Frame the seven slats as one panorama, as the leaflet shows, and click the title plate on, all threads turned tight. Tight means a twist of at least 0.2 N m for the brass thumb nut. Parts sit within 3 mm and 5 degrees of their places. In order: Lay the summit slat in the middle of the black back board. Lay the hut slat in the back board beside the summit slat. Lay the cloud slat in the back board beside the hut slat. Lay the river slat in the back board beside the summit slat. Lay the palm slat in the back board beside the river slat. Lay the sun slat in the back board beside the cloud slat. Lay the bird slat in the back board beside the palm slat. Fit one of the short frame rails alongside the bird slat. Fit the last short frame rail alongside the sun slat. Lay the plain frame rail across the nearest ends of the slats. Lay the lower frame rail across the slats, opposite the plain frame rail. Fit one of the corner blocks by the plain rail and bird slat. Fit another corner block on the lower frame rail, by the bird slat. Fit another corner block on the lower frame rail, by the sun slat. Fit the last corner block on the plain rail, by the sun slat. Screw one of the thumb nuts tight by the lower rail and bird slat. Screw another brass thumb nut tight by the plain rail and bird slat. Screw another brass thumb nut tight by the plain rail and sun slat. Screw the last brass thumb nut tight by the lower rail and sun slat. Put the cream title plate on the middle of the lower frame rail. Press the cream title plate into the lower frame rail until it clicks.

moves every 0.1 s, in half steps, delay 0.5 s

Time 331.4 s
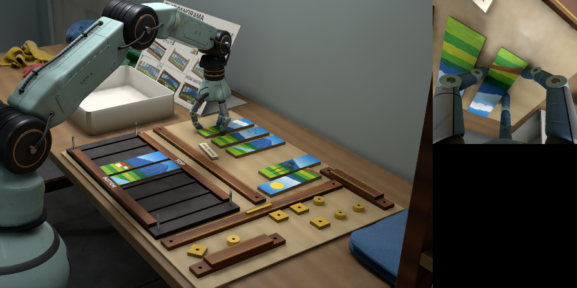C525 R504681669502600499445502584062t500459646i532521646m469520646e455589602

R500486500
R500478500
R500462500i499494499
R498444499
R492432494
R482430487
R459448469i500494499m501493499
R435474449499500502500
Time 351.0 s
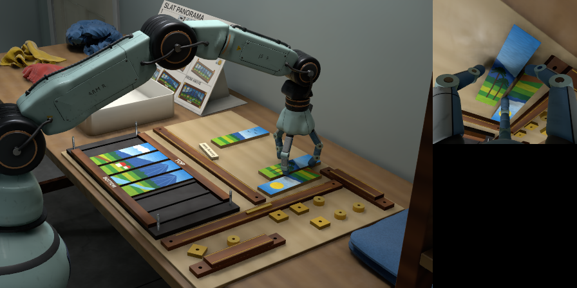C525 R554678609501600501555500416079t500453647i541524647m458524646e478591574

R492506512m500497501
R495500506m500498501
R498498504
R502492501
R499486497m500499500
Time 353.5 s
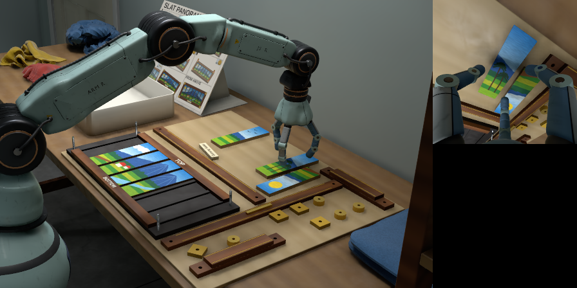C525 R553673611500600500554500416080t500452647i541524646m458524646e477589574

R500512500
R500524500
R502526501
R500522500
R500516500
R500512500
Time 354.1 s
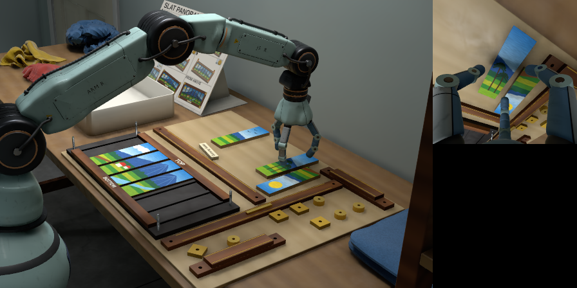C525 R553673611500600500554500416080t500452647i541524646m458524646e476589574

R499508502
R498504504
R495500506
R494498508
R494500508
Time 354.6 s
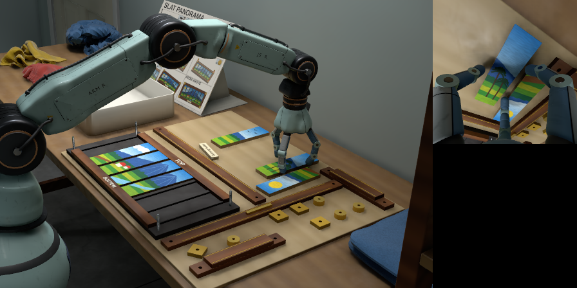C525 R553678611500600500554500416080t500452647i541524646m458524646e477591575

R496500509
R497498505
R499496502
R501490498
R500484496
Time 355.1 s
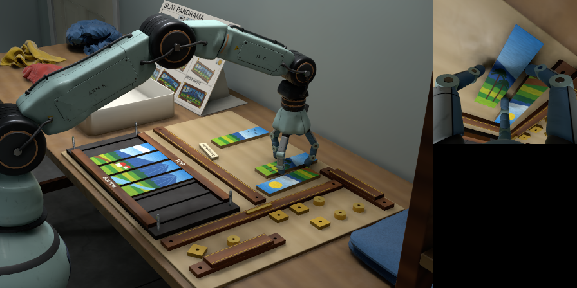C525 R552679612500600500554500416080t500452647i541524646m458524646e477591575

R486486487
R473490478
R467492476
R469494476
R481496484
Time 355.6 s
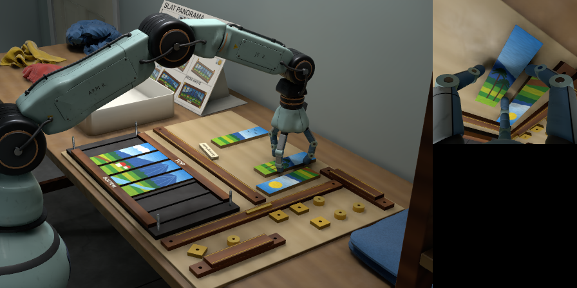C525 R551678613500600500554500416080t500452647i541524646m458524646e477590576

hold
hold
hold
hold
R502518501502500501500
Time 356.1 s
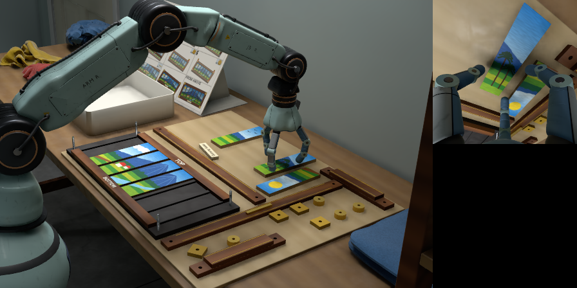C525 R545676608501600501554500416080t500452647i541524646m458524646e472580573

R503532499
R504530497
R503518499
R500508500
hold
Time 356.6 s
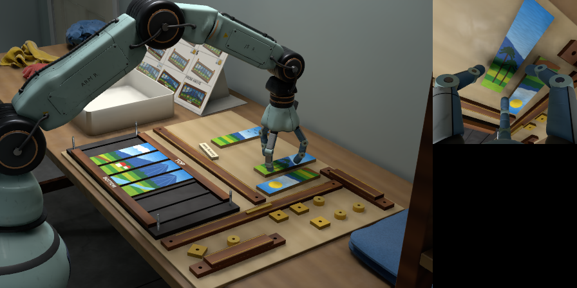C525 R544675607500600500554500416080t500452647i541524646m458524646e472579572

hold
hold
hold
Rt500505499i496497500m504497500
hold
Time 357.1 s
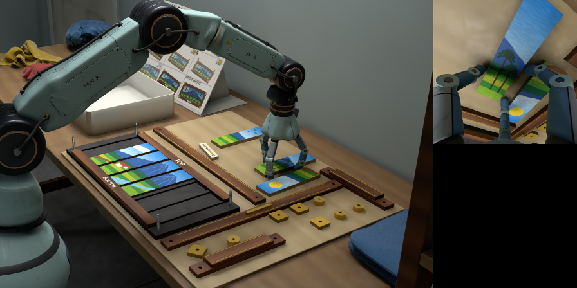C525 R545681607500600501554501416080t500452647i541524646m458524646e473582573

hold
Rt500505500i496497500m504498500
Ri496498500m504498500
Rt500499500i496498500
Rt500498500i500500501m504497500
Rm504497500
Ri501500500m504497500
Rm504498500
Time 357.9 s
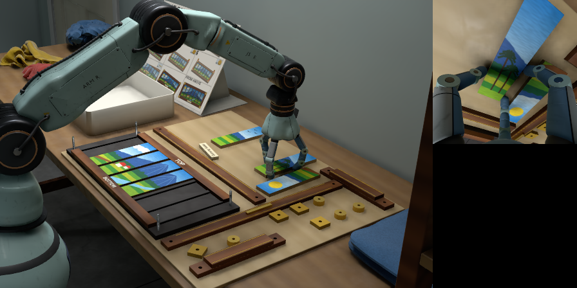C525 R545681607500600501554501416073t500457646i539522646m461523646e473582573

Rm504498500
hold
Rm504497500
hold
Rt500502500i497498500m502498500
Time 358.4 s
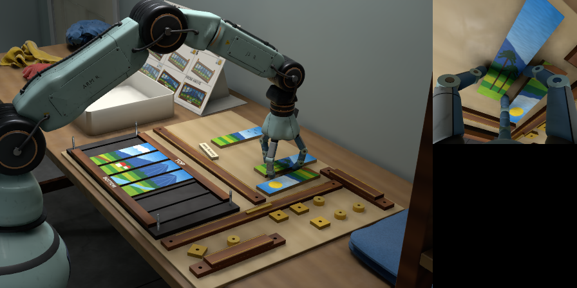C525 R545681607501600501554501416070t500456646i538522647m464521646e473582573

Rt500506499i493496499m505496499
Rt500508499i491494499m507495498
Ri492495499
Rt500508499m508495498
Rt500509499i496495499m505494499
hold
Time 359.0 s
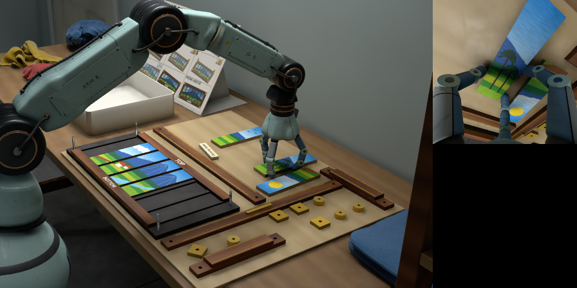C525 R545681607500600501554501416068t500456646i538522646m467519646e473582573

Rt500508499i497494499m502494499
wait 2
R500498500m501493499
R500492500
R500484500
R500470500i499494499
R500452500
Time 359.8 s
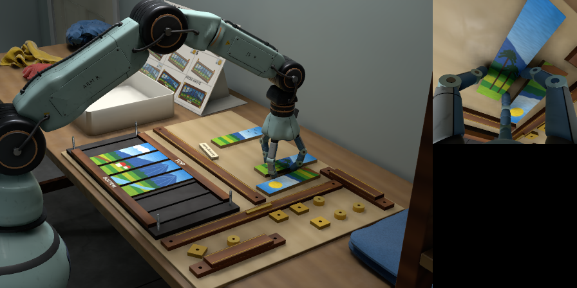C525 R545681607500600501554501416060t500458647i533520646m472519646e473582573

R495436497
R488428492m500493499
R470438479
R443462462499498502500
R420484449498498504500
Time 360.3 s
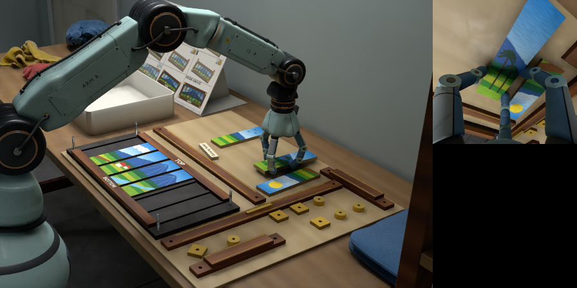C525 R545678607500600501554501416060t500457647i532520646m471518646e472581572

R408494443498500504500
R403498438498500504500
R400500435498500504500
R402500436497500505500
R401500438497500505500
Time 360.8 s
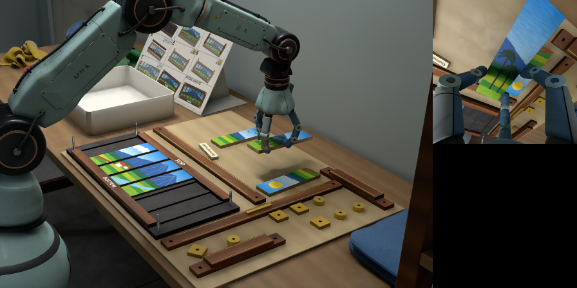C525 R538662603500600501555501416060t500457647i533519646m471517646e464568568

R401500438497500505500
R401500438
R402500436496500505500i500494500m501494499
R400500435
R410506442498500504500
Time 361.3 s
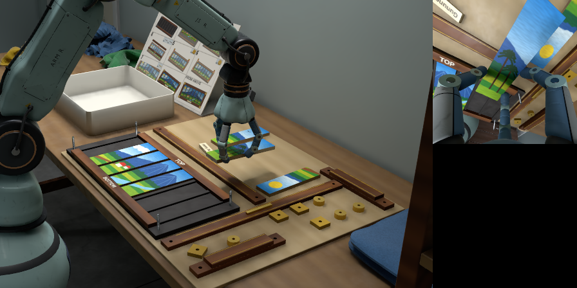C525 R512662586497600500555501417060t500457647i533519646m471517646e446551559

R423518452
R447530466498500504500
R475540484
R492534494
R498516499
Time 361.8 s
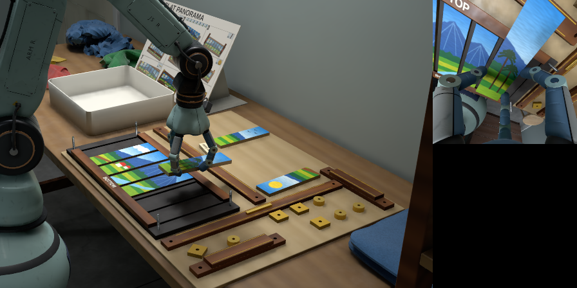C525 R485662569495600498555501417061t500457647i533519646m471517646e426541550

hold
hold
hold
hold
R503508499501498498500
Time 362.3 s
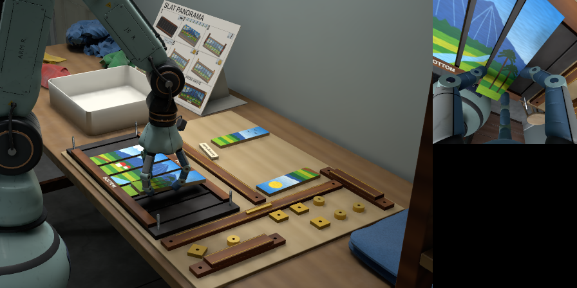C525 R473669561493600497555502417061t500457647i533519646m471517646e423540549

R506516496502494496500
R505518498
R502516501
R501514503
R504512502
R504508502
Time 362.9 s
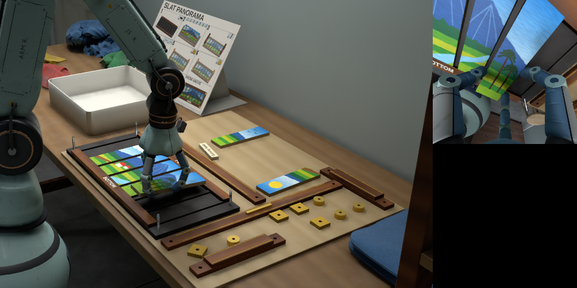C525 R473670561494600497556501417061t500457647i533519646m471517646e423541549

R502504501
R500502500
hold
hold
hold
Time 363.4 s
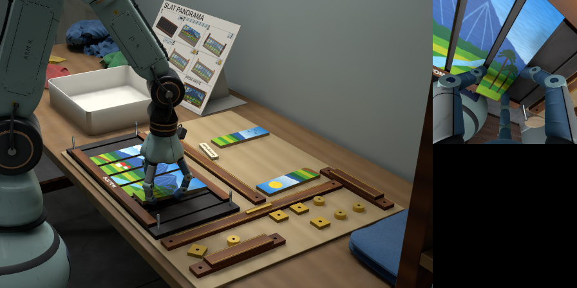C525 R474675561495600498557501418061t500457647i533519646m471517646e428542550

hold
Rt500505499i500497500m500497500
Rt500501500i499500500m501500500
Rt500498500i502501500m498501500
Rt500496500i504502500m496502500
Rt500494500i508503500m489505500
Ri507503500m489505501
Rt500501500i504502500m492504501
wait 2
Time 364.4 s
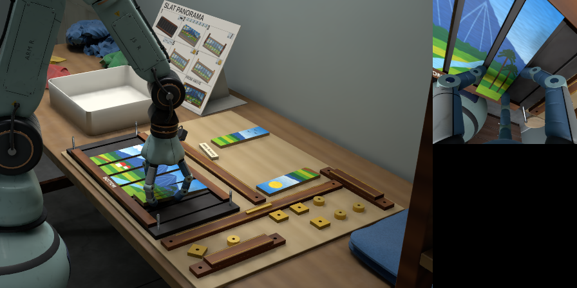C525 R474675561495600498557501418063t500455647i533520646m471518646e428542550

hold
hold
R500480500
R502456501
R507438503
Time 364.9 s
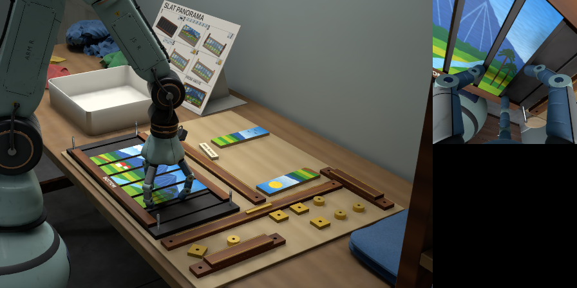C525 R474675561495600498557501418077t500453647i540523646m460523647e428542550

R521436508t500499500i502501500m499501500
R550454517
R577476525502500501500
R597492533503498499500m499500500
R607498535502498496500
R609502536
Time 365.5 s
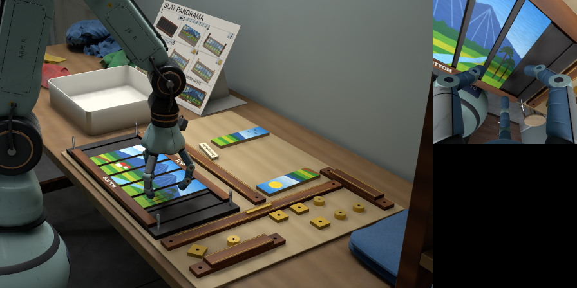C525 R475667561495600498557501418077t500453647i540523646m460523647e421540548

R611502537500500496500
R611500537
R609500536503498495500
R611502537
R608502538503498495500
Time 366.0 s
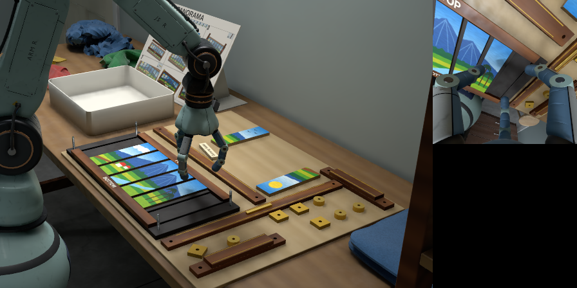C525 R496660568495600499558502419079t500453647i542524646m459524647e432544552

R606504537
R595510532502500496500
R570530525
R541550515
R519554507
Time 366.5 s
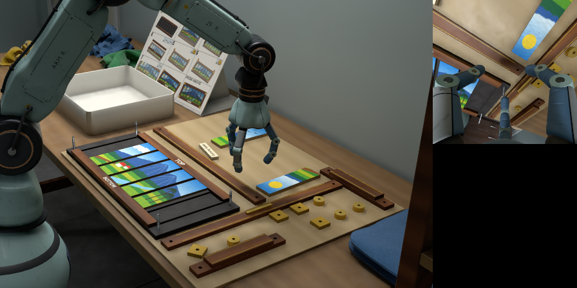C525 R526660578498600499559501419079t500453647i542524646m459524647e454556558

R505548503
R500528500
R498508499501500498500
hold
hold
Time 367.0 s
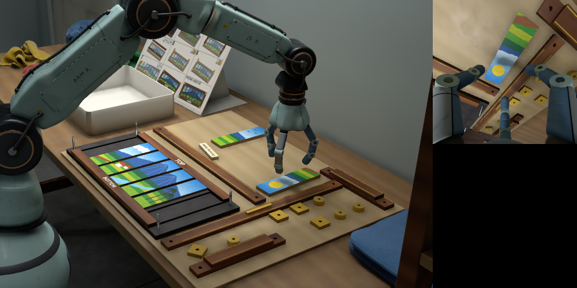C525 R548667586499600500559501419079t500453647i542524646m459524647e470572562

hold
R496504498
R493508497502500501500
R495514497
R498520499
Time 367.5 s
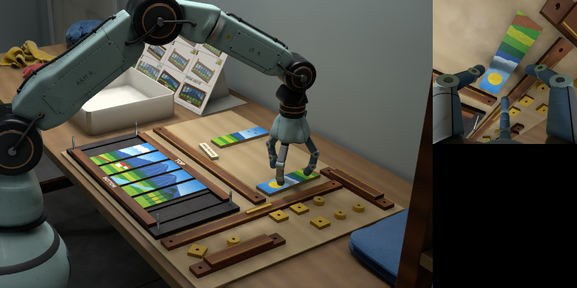C525 R548673586500600501559500419079t500453647i542524646m459524647e472574563

R500526500
R500528500
R500524500
R500516500
R500508500
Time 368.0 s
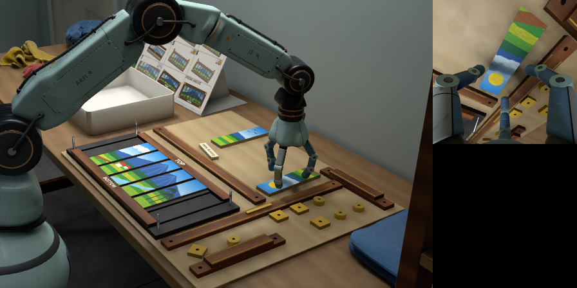C525 R547675585500600501559501419079t500453647i542524646m459524647e472574562

hold
hold
hold
hold
Rt500505500i496498500m504498500
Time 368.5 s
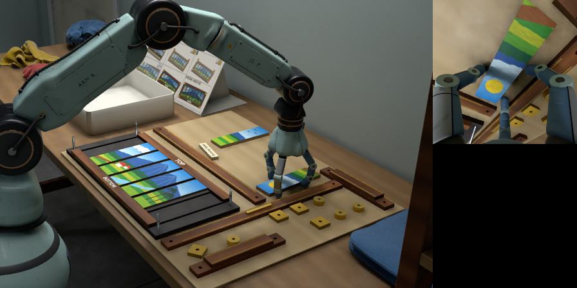C525 R547681585500600501559501419079t500453647i542524646m459524647e474577563

hold
Rt500505500
Rt500506500i496498500m504498500
Ri496498500m504497500
Rt500501499m500499500
Rt500503499m503498500
Rt500507498i494495499m508495499
Rt500508499i493495499m510494499
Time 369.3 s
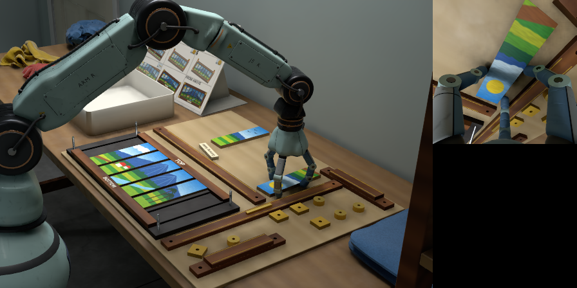C525 R547681585500600501559501419073t500457647i539522646m460523647e474577563

Rt500508499i493494499
Rt500509499i494494499m506495499
Rt500509498m504495499
Rt500508498i496494499m503495499
hold
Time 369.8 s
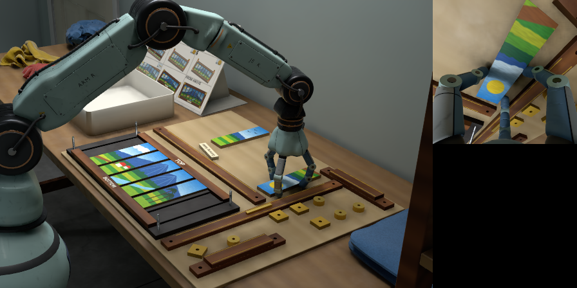C525 R547681585500600501559501419068t500459646i536522646m463522646e474577563

Ri497493499m502494499
R499500502
R499496502
R500490500
R501484498
R500470500
R500448500i498493499m501494500
R494432504500498500500
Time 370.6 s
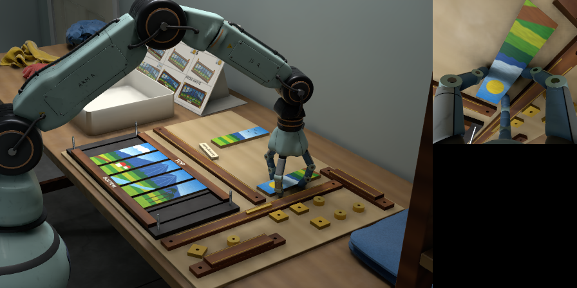C525 R547681586500600501559501419064t500459647i533521646m466521646e474577563

R483426507500492500500
R457440520500474500500
R426466535499454502500
R402488548497434501500
R391498552497418501500
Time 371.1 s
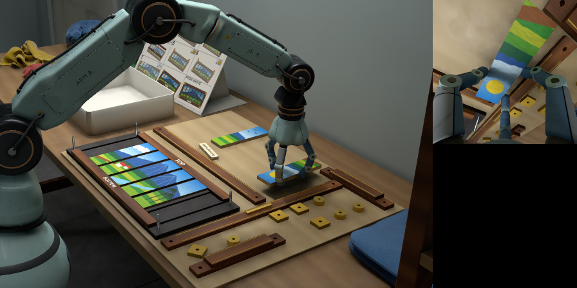C525 R547672586500600501559501419064t500459647i534520646m466521646e472574562

R388500553496408503500
R388500553496404503500
R391500552497400501500
R394500551497398501500
R397500549497398501500
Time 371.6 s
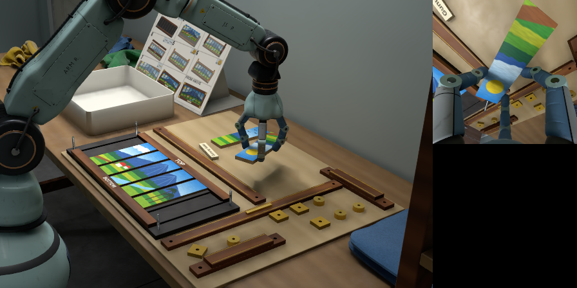C525 R529661594500600500586500449064t500459647i534520646m466521646e459562564

R399500549496398500500
R399498549496400500500
R396500550498398499500
R395500549500400500500
R392500550498400499500
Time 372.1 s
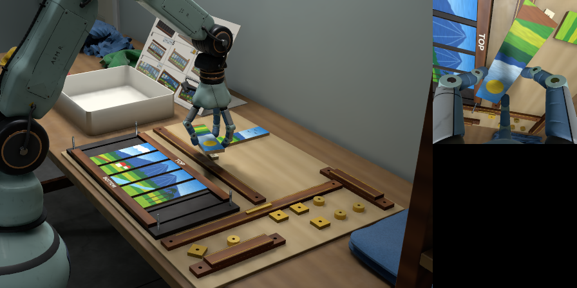C525 R500662609502600496592499539064t500459647i534520646m466521646e442552566

R389500551498404499500
R388500553500410500500
R395506549500420500500
R408514545502438501500
R433528534502458501500
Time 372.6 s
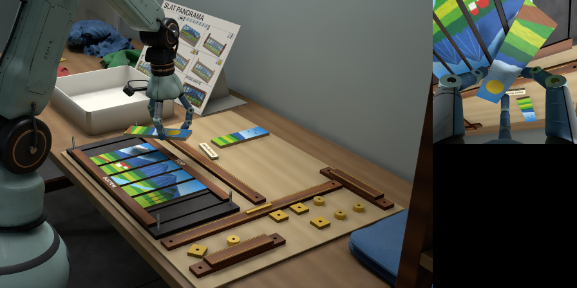C525 R471661622508600498521501598064t500459647i534520646m466521646e430546566

R465540519502480501500
R488538507501494503500
R497520501499498502500
R501504498500500500500
hold
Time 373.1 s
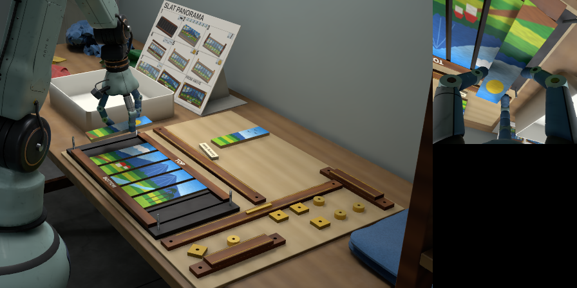C525 R443664636510599504450502587064t500459647i534520646m466521646e423545568

hold
hold
R500506504502502501500
R499514506
R498518504502500501500m500494499
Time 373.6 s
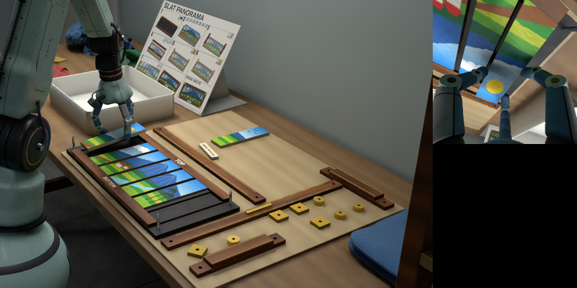C525 R440670637509599504445501583064t500459647i534520646m466521646e423547573

R500516500
R499512497
R496510498
R496508498
R498506499
hold
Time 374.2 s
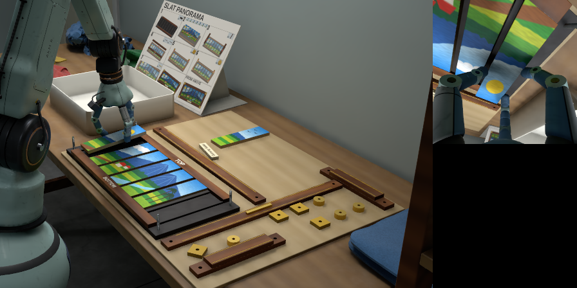C525 R440672638509599506446500584064t500459647i534520646m466520646e424548574

hold
hold
hold
hold
hold
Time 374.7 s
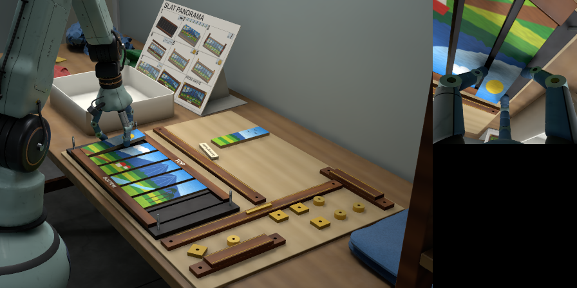C525 R440675638509599506445500584064t500459647i534520646m465520646e424548576

R497500501
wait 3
Rt500505500i499497500m500497500
Rt500501500i500499500m501500500
Rt500498500i502501500m498501500
Rt500496500i504502500m496502500
Rt500496500i505502500m495502500
Ri505502500
hold
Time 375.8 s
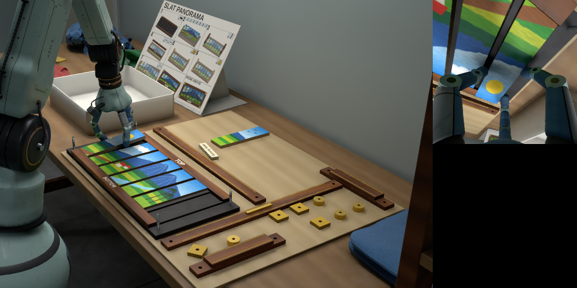C525 R440675638509599506445500584065t500458647i533520646m465520646e424549576

hold
hold
hold
R500478500
R503454499t500499499i502501500m498501500
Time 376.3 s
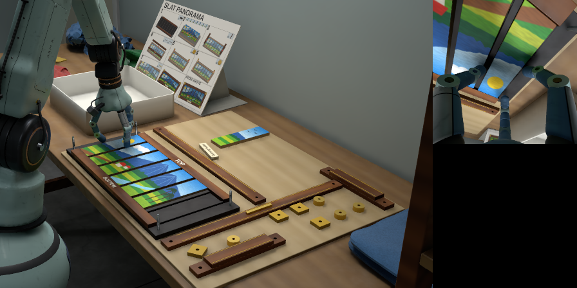C525 R439675638509599506445500584074t500454647i538522646m461522646e424548576

R514440502500510500500
R531440506500524500500t500499500
R559460510499550502500
R582484514498576504500
R590496516498592504500
R585500516499598502500
